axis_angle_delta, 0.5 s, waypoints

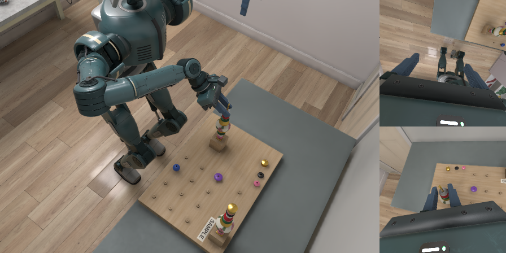R 514 -93 263, 66 25 -71, 35 -94 0, 25. L 392 214 456, 0 0 -100, 0 -100 0, 110. Base. Camera 741 -745 1118, -28 50 -82, 82 57 7

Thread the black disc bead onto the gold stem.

right position: -1.9 -1.0 1.0; rotation: -0.01 0.04 1.00 0.5; gripper: 3.6
left position: 0.0 0.0 0.0
base: 0.0 0.0 0.0
